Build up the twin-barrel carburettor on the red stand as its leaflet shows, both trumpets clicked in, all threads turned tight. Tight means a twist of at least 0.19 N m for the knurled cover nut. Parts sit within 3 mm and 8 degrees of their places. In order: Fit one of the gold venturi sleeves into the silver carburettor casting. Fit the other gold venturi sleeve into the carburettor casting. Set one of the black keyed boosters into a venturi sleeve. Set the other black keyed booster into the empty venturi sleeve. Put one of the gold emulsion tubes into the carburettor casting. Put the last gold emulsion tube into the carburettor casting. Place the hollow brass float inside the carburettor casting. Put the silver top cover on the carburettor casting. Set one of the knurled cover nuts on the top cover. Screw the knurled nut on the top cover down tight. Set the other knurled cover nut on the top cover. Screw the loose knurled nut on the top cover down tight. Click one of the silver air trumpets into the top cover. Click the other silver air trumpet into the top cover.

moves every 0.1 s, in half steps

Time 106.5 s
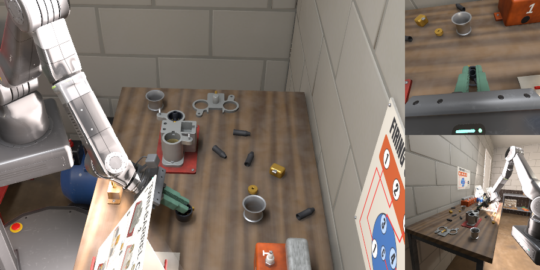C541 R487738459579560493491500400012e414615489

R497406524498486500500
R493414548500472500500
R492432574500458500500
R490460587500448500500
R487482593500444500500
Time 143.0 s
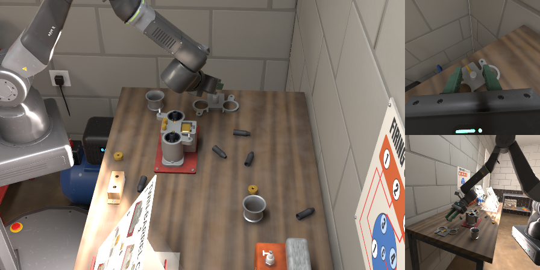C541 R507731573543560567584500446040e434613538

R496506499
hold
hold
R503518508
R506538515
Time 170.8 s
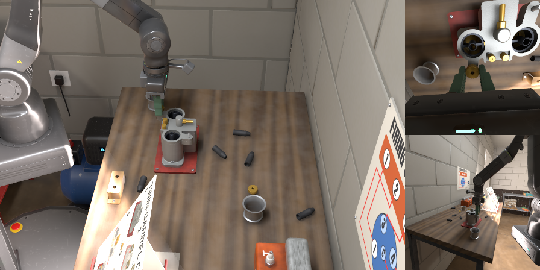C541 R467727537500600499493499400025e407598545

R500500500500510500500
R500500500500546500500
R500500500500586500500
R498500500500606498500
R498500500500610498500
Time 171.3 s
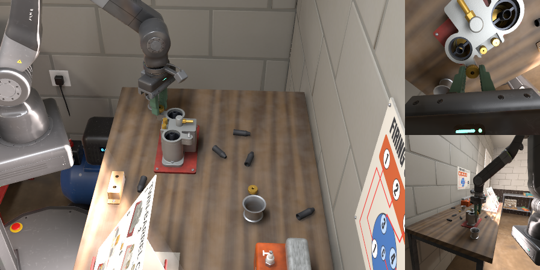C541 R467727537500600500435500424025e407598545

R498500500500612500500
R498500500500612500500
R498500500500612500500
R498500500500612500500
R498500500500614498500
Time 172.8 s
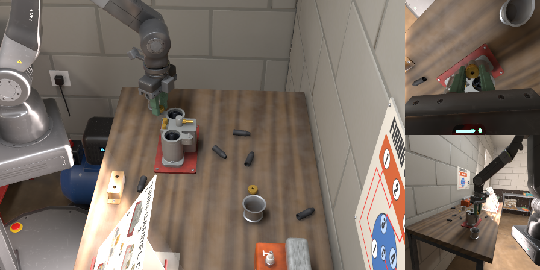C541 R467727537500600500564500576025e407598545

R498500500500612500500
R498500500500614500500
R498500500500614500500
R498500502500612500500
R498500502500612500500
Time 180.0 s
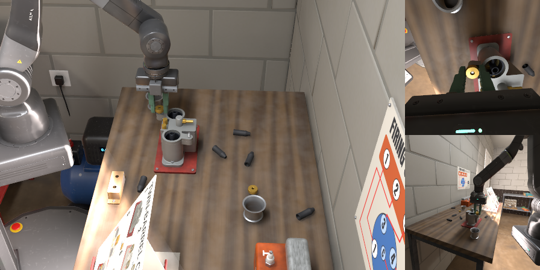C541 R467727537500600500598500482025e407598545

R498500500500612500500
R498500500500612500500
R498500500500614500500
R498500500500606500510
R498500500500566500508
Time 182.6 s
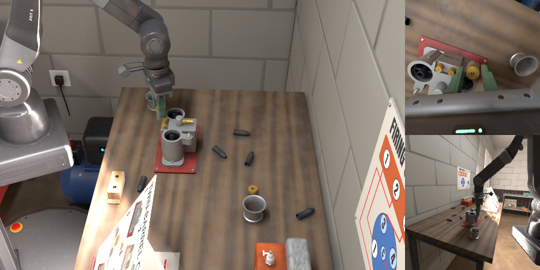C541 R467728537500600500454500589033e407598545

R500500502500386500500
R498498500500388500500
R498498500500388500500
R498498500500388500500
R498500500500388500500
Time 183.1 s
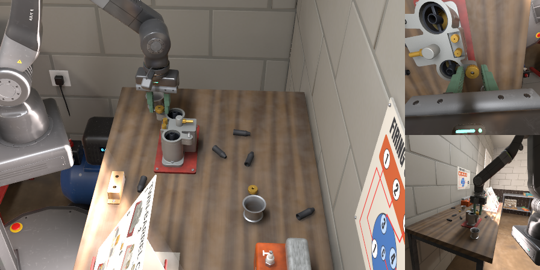C541 R467728537500600500400500503033e407598545

R498500500500388500500
R498498500500388500500
R500498500500388500500
R500498500500388500500
R498500500500388500500
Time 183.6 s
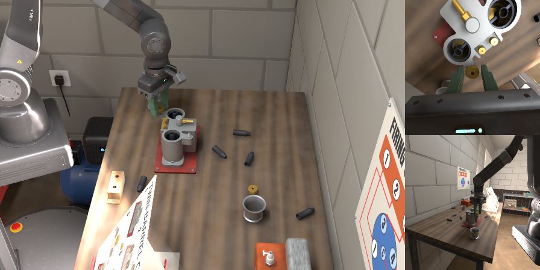C541 R467728537500600500447500415033e407598545

R498500502500396500492
R498500502500436500500
R498498500
R498498500500498500492
R498498500500508498492
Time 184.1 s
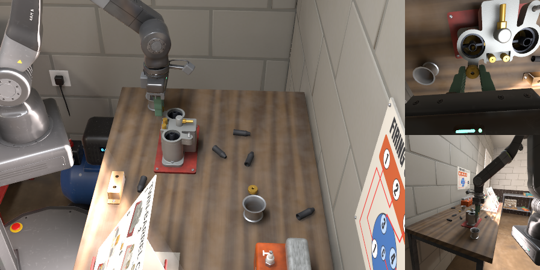C541 R467728537500600499493499400025e407598545

R498498500500544498500
R498498500500582500492
R498498500502600500500
R498498500500604500500
R498498500500606500500
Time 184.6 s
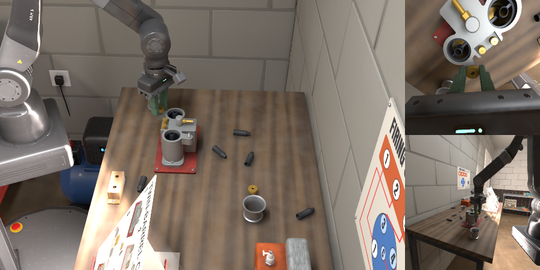C541 R467728537500600500431500428025e407598545

R498498500500606500500
R498498500500606500500
R498498500500606500500
R498498500500606500500
R498498500500604500500
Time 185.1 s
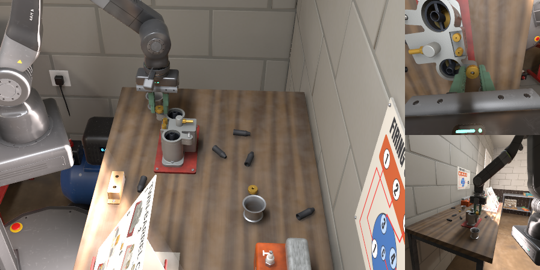C541 R467728537500600500402500518025e408598545

R498498500500604500500
R498498500500606500500
R498498500500606500500
R498498500500606500500
R498498500500606500500
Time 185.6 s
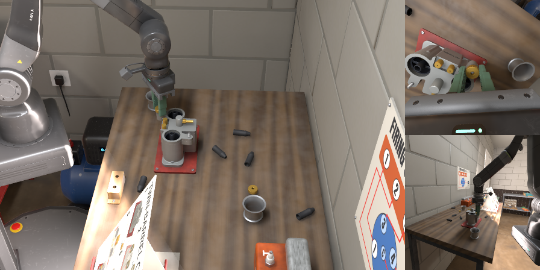C541 R467728537500600500461500592025e408598545

R498498500500606500500
R498498500500606500500
R498498500500606500500
R498498500500606500500
R498498500500606500500
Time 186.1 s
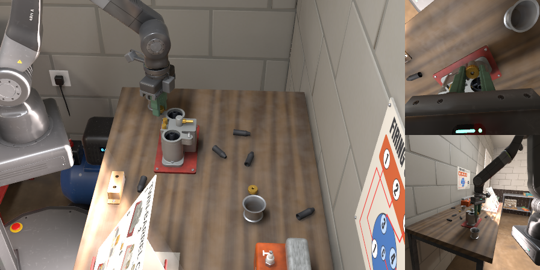C541 R467728537500600500555500583025e408598545

R498498500500606500500
R498498500500606500500
R498498500500606500500
R498498500500606500500
R498498500500606500500
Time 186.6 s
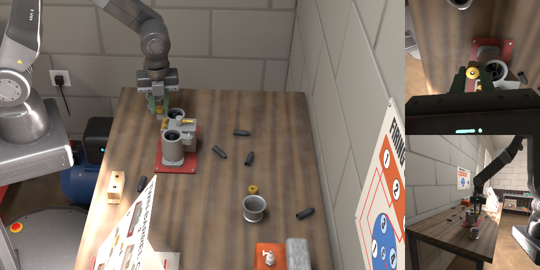C541 R467728537500600500600500500025e408598545

R498498500500598500500
R498498500500564500500
hold
R498498502500506500500
hold
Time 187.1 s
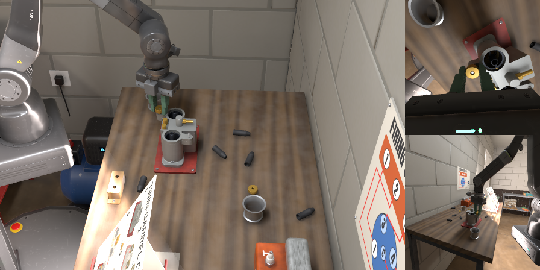C541 R467728537500600500589500455024e407598545

hold
R498498500500522500500
R498498500500538500500
R498498500500530500500
hold
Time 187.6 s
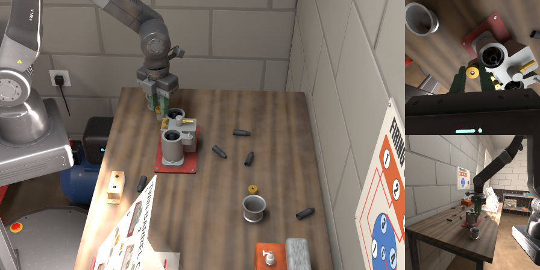C541 R467728537500600500581500441025e408598545

hold
R498498502500502500510
R498498502500502500508
hold
hold
R500500500
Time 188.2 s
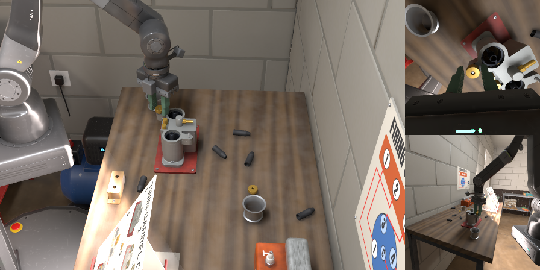C541 R467728537500600500580500440033e407598545

hold
hold
R498498500
hold
R498494500
R500472498
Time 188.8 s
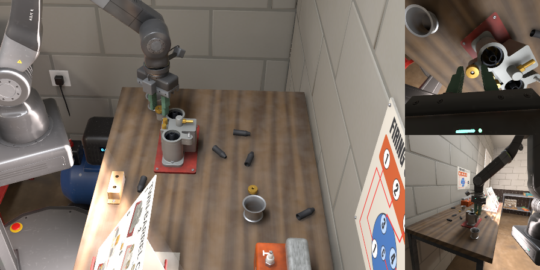C541 R467727537500600500580500440033e407598545

R505450493500496500515
R528452472500480500500
R556470449500466500500
R574486436500458500500
R576496434500456500500
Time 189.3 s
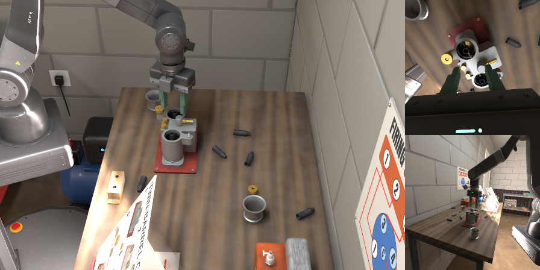C541 R480718526500600500593500462048e409599541

R574498434500456500500
R572498433500456500500
R576498432498454498500
R581500429498452498500
R581500427500452500500
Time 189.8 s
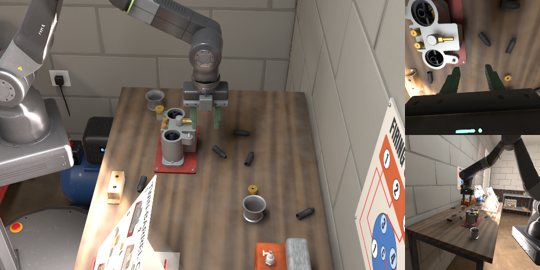C541 R501718507500600500600500504048e426608533

R581498427500450500500
R581498427498450498500
R581500429498452498500
R576512434500454498500
R567528439500458500500
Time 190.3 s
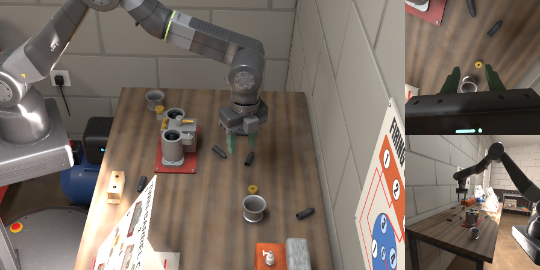C541 R523720488500600500588500547048e443623523

R549544454500468500500
R530552472498480498500
R514558488498490498500
R505562495
R502556498500498500500
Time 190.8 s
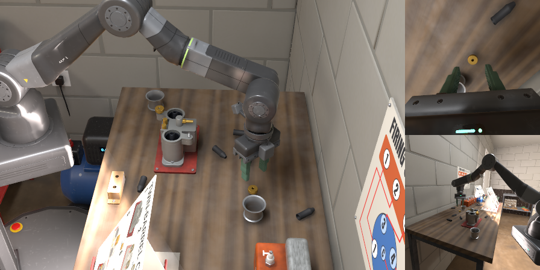C541 R529736482500600500581500559048e453637517

R500544500
R498524502
R496506501
hold
hold
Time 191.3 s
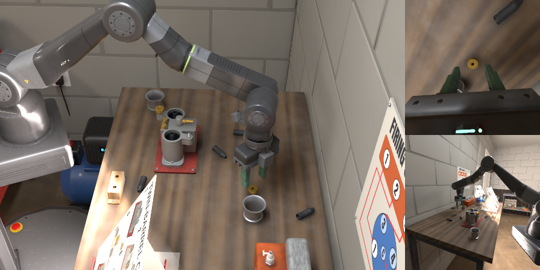C541 R530740482500600500581500559048e455639517

R498514500
R498528500
R498534502
R498530502
R498526502
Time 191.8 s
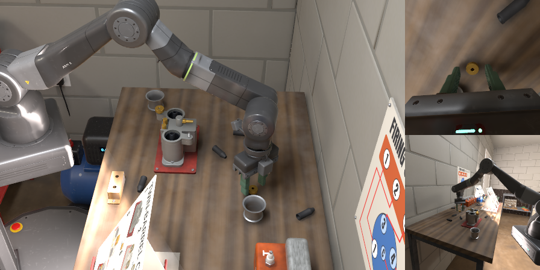C541 R530748481500600500581500559048e457643516

R496522501
hold
hold
hold
R498498500500500498460
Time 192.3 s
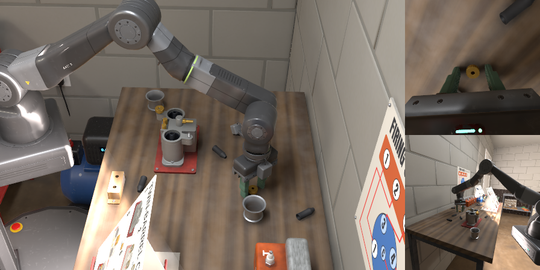C541 R529750482500600500581500559048e458644516

R498498500500500498460
R498498502500500500460
R498498502500500500463
hold
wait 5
R498470502
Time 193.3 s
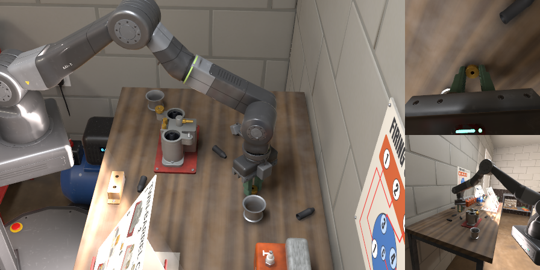C541 R530750481500600500581500559024e458644516

R494442503500498500500
R478426515500486500500
R460430529500472500500
R448444537500464500500
R444464539500462500500
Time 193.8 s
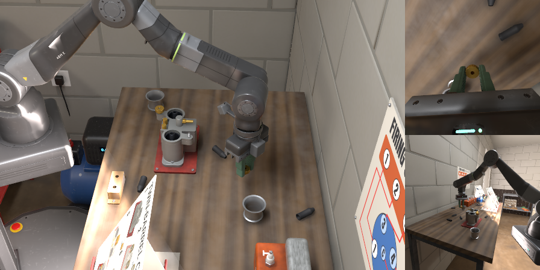C541 R524736485501600500571499570024e449630520

R444476539500462500500
R446476539500462502500
R446476539500462502500
R444476539500462500500
R444476539500462500500
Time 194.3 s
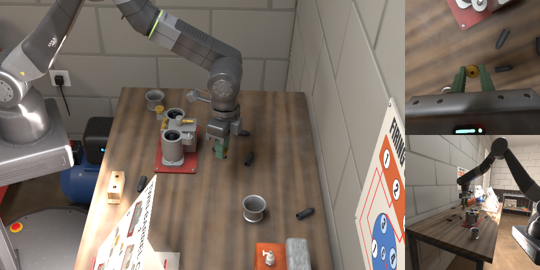C541 R508729497500600500539500592024e437617526

R444476539500462500500
R444476539500462500500
R444476539500462500500
R444476537500462500500
R449478535500464502500
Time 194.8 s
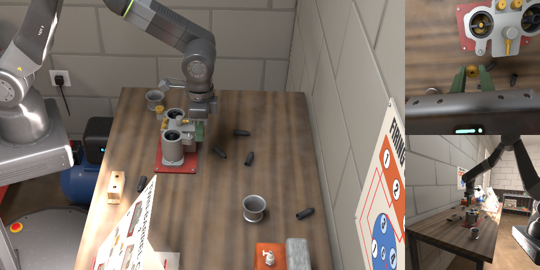C541 R494723507501600500504500600024e424607532

R460490527502472502500
R475502519502484500500
R489506509500492500500
hold
hold
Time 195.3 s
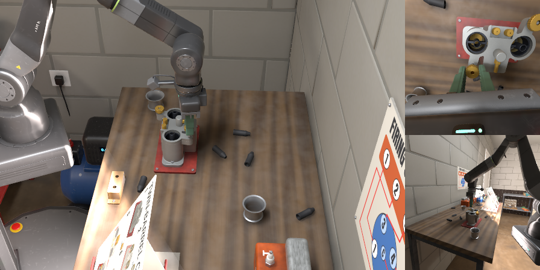C541 R488722511500600500489500599024e420605534

hold
R498500500
R498504502
R498508502
R498508502
R498508500
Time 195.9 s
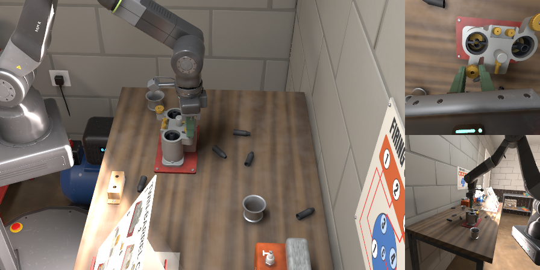C541 R488724511500600500489500599024e421605534

R498508500
R496508499
R498508502
R498506502
hold
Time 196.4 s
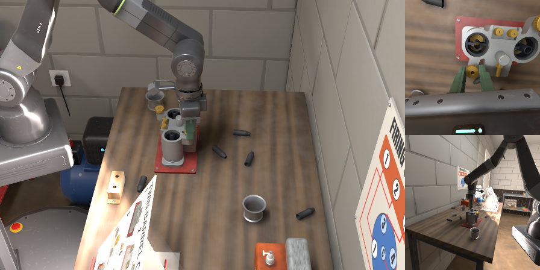C541 R488726511500600500489500599024e423606534

R498498500
hold
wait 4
R498498500500544500500
R498498500500588500500
R498498500500604500500
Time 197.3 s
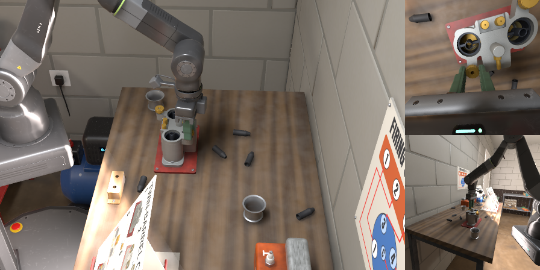C541 R488726511500600500530500595024e423606533

R498498500500604500500
R498498500500604500500
R498498500500606500500
R498498500500606500500
R498498500500606500500
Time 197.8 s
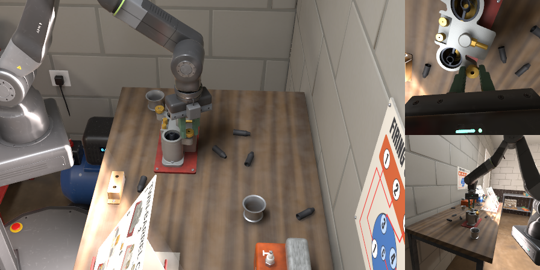C541 R488727511500600500596500528024e423606533

R498498500500604500500
R498498500500604500500
R498498500500606500500
R498498500500606500500
R498498500500604500500
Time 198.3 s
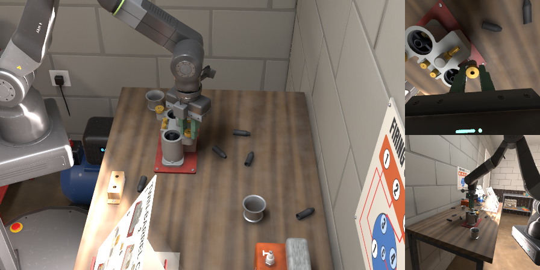C541 R488727511500600500577500436024e423606533

R498498500500604500500
R498498500500606500500
R498498500500598500510
R498498500500562500509
hold
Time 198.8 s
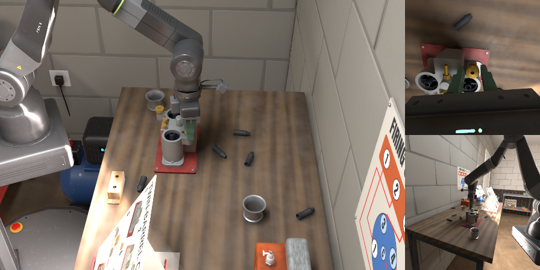C541 R488727511501600500511500401034e423606534

hold
hold
R498500502500500500500
hold
hold
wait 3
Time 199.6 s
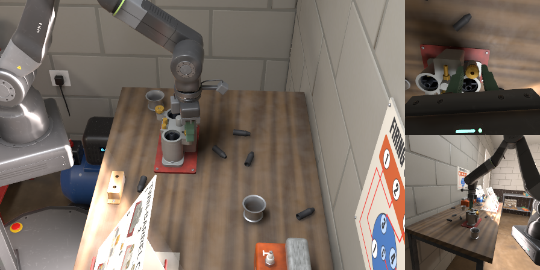C541 R488727511500600500511500401033e423606533

R496498499500454500500
R496498499500408500500
R498498500500390500500
R498498502500388500500
R498498502500388500500
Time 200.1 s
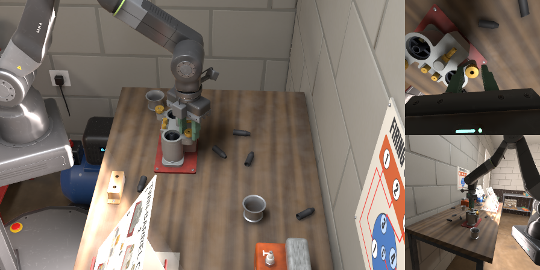C541 R488727511500600500582500443033e423606533

R498498502500388500500
R498498500500386500500
R498498500500386500500
R496498501500388500500
R496498501500388500500
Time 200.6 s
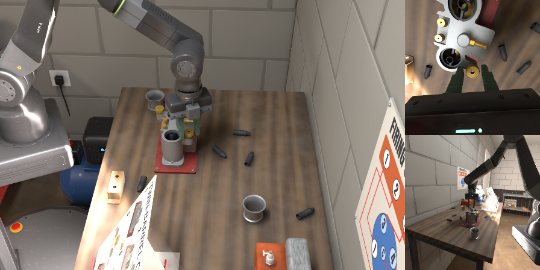C541 R488727511500600500590500543033e423606533

R498498502500388500500
R498498500500388500500
R498500500500388500500
R498500500500388500500
R498498502500388500500
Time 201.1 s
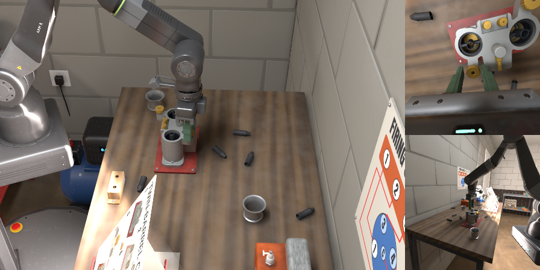C541 R488727511500600500518500598033e423606533

R498498502500388500500
R498498502500388500500
R498498500500388500500
R498498500500388500500
R498498502500388500500
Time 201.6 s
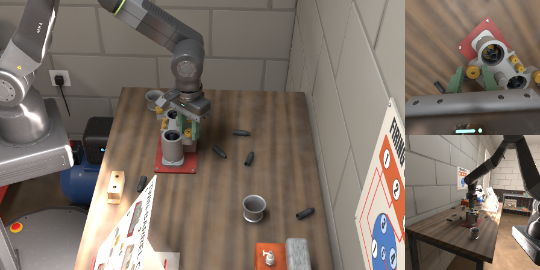C541 R488727511500600500418500557033e423606533

R498498502500388500500
R496498501500388500500
R496498499500388500500
R498498500500388500500
R498498500500388498500
